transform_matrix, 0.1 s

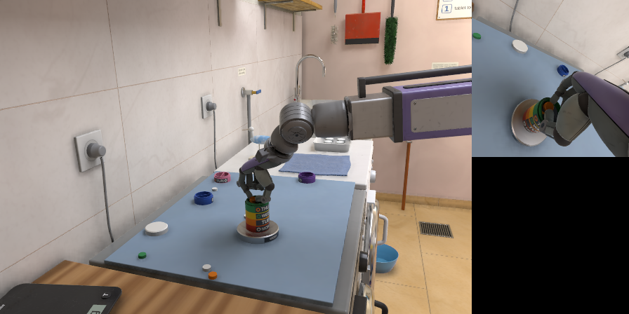R 636 243 948, 0 0 -100, 98 -20 0, 0, tips 17 34 104, 18 62 105, 6 34 80, -8 30 73, -17 31 65. Base. Camera 162 930 1307, 58 -76 -28, -80 -60 -4
matrix: 0.204 0.979 0.003 0.636 0.979 -0.204 0.003 0.243 0.003 0.002 -1.000 0.948; gripper: 0.000; thumb: 0.017 0.034 0.104; index: 0.018 0.062 0.105; middle: 0.006 0.034 0.080; ring: -0.008 0.030 0.073; little: -0.017 0.031 0.065
base: 0.000 0.000 0.000

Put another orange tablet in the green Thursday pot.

matrix: 0.204 0.979 0.002 0.636 0.979 -0.204 0.003 0.243 0.003 0.002 -1.000 0.947; gripper: 0.001; thumb: 0.017 0.033 0.104; index: 0.018 0.063 0.105; ring: -0.008 0.031 0.073
